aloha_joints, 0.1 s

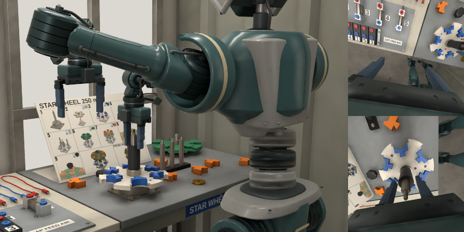R joints 84 4 -92 78 -96 86 162, 464 48 164, 1 0 -100, -100 -2 -1, 50. L joints 133 66 -123 118 -72 90 -133, 378 300 311, 0 0 -100, 1 -100 0, 110. Torso joints 493. Base. Camera -675 995 527, 70 -69 -18, -70 -71 1
[2.326, 1.153, -2.142, 2.059, -1.257, 1.564, -2.314, 1.00, 1.466, 0.078, -1.610, 1.357, -1.669, 1.502, 2.830, 0.46, 0.493, 0.000, 0.000, 0.000]

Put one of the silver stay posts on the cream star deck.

[2.326, 1.153, -2.142, 2.059, -1.257, 1.564, -2.314, 1.00, 1.513, 0.083, -1.577, 1.368, -1.631, 1.550, 2.832, 0.46, 0.493, 0.000, 0.000, 0.000]
